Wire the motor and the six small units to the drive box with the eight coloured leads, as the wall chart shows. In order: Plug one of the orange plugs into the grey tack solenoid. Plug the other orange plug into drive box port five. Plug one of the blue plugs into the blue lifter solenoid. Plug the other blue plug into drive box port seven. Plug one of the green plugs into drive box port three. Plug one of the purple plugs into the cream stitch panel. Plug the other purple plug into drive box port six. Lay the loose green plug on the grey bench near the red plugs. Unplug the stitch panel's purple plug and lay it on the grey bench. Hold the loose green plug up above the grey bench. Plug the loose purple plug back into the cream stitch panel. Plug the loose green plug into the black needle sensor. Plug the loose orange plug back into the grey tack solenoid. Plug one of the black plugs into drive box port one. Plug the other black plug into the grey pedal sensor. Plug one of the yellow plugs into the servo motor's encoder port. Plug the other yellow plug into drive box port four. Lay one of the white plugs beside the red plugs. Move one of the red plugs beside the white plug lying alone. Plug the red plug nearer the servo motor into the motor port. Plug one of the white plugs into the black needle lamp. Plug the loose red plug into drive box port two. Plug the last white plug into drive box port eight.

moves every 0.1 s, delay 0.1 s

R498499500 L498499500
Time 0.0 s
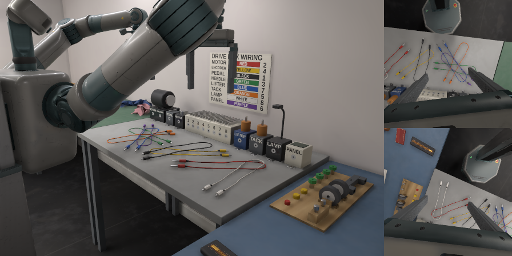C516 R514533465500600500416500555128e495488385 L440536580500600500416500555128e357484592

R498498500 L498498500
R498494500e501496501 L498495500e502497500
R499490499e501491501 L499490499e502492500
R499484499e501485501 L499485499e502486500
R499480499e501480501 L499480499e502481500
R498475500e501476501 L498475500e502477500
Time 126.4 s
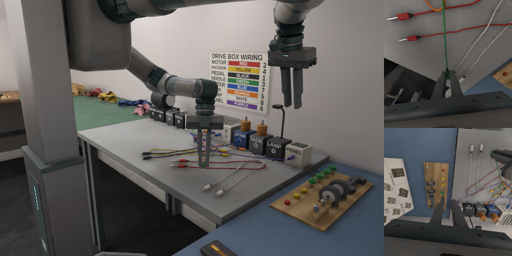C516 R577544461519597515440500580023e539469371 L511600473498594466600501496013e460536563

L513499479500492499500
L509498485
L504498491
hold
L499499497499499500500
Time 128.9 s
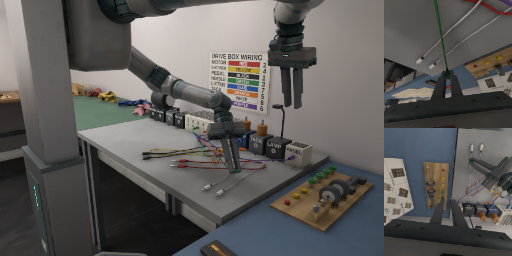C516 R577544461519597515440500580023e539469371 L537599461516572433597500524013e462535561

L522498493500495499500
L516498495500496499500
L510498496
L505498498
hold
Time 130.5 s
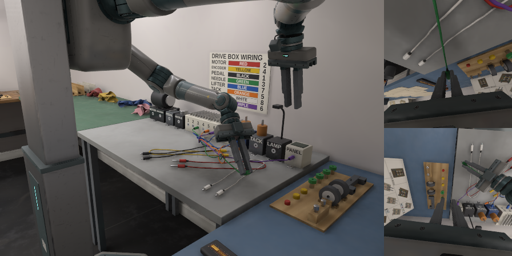C516 R577544461519597515440499580023e539469371 L544599457521572434595500530013e465534555

L492499495
L491499495
L491499495500501500500
L491499494500502500500
L491499494
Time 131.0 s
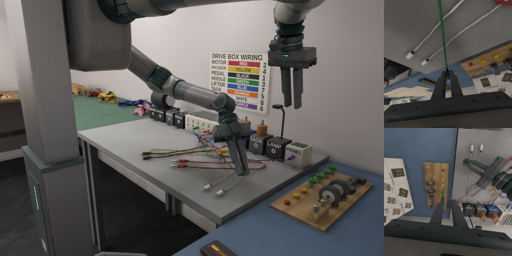C516 R577544461519597515440499580023e539469371 L542599456520572433596500529013e464535555

L492499494
L492499495
L492499495499501500500
L491499495499502500500
L491499495
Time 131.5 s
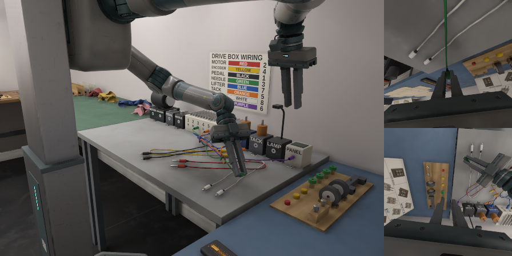C516 R577544461519597515440499580023e539469371 L539599454519572433596500527013e464535555

L491499495
L491499494500501499500
L491499494
L491499494500502500500
L491499494
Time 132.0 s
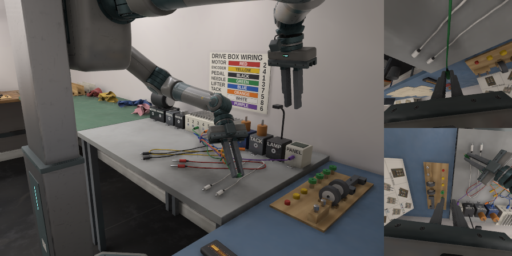C516 R577544461519597515440499580023e539469371 L536599452518572433597500526013e463536555

L491499494
L491499494
L491499494500501500500
L491498494500502500500
L491498494
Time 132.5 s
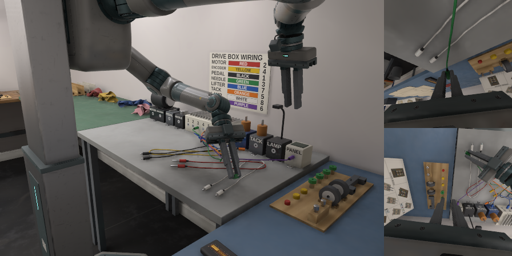C516 R577544461519597515440499580023e539469371 L534599451517572433597500524013e462537555

L492498494
L492499494499501499500
L492499494
L499499500500500500500
L501498501500501500500
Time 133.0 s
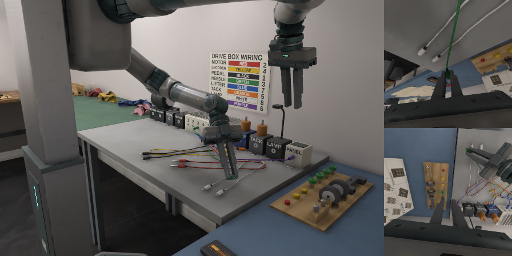C516 R577544461519597515440499580023e539469371 L532599450516572432597500523013e462537555

hold
hold
hold
hold
L493499502500504500500
L486499507501508500500
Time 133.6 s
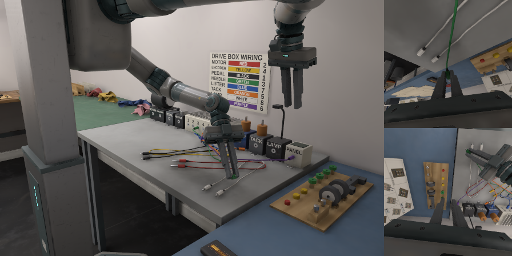C516 R577544461519597515440499580023e539469371 L532599450515572433598500522013e462537555

L478499514503513500500
L470500521505517501500
L464500526507520501500
L460501529508522500500
L459502530511524500500
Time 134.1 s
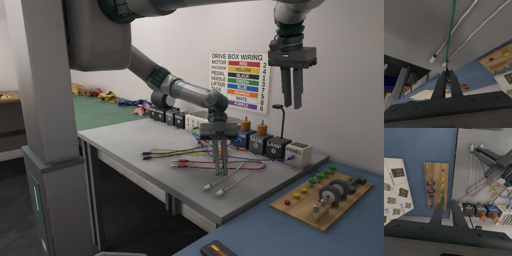C516 R577544461519597515440499580023e539469371 L523599457502576435600499502013e463535561

L457503530513525499500
L457503530514525498500
L456504529515525497500
L455505528515525495500
L456505527515525494500
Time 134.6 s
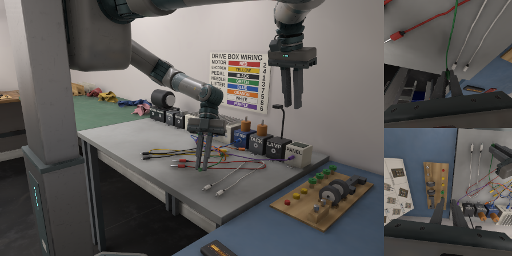C516 R577544461519597515440499580023e539469371 L506600469485586452595499469013e465528568

L460505525514522493500
L466504521514519493500
L474503516514514493500
L482502511513510493500
L489500506509506494500
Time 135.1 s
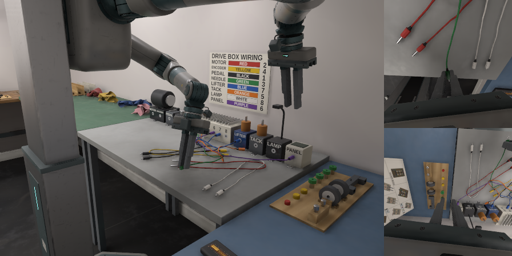C516 R577544461519597515440499580023e539469371 L492603477484595475583499443013e468522571

hold
hold
hold
hold
hold
L502505502500502500500
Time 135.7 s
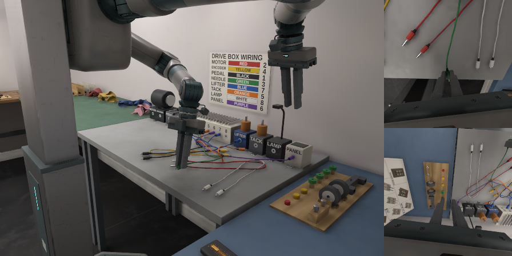C516 R577544461519597515440500580023e539469371 L490603478487597481580499440013e470520569

L505511505500504500500
L507519507500505500500
L508524507500505500500
L505523505
L502519502
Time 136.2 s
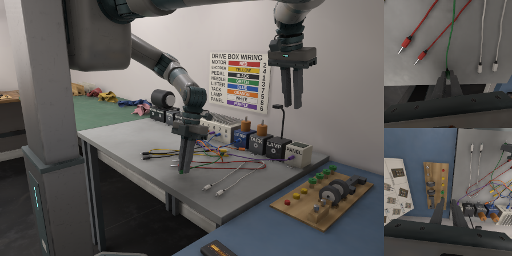C516 R577544461519597515440499580023e539469371 L493609480485597482577500436013e470521568

L500512501
L499508500
hold
L499501500500501500510
L499501500500501500509
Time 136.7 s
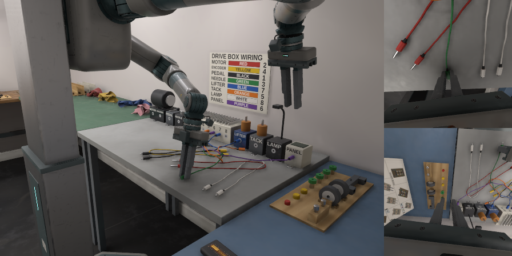C516 R577544461519597515440499580023e539469371 L493614481486597482576499435013e469524567

hold
hold
hold
hold
L498497500
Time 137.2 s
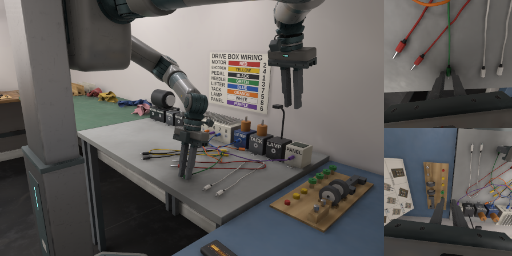C516 R577544461519597515440499580023e539469371 L493614481485597482576500435022e469524566

L498488500e505491501
R499500501 L498476501
R500507506 L498459502
R503516513499499500500 L496448506
R506528523 L488446519
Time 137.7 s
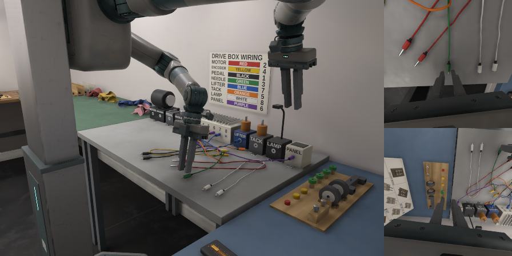C516 R577545462519597515440499580023e540468371 L493605481486597482576499435022e471520568

R509538532500498500500 L478453536
R511546538500497500500 L469465551
R512551542 L463476560
R512554544500497499500 L460483564e469482563
R513555544501497499500 L459486565
